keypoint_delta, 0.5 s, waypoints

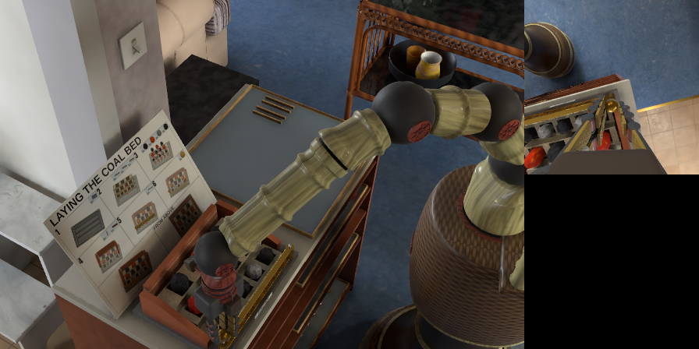R -73 1261 714, 0 100 0, -69 0 -72, 24. Base. Camera 1369, 1 73 68, 100 -1 0

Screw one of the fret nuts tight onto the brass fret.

R502512501481499482514499517 B500500500
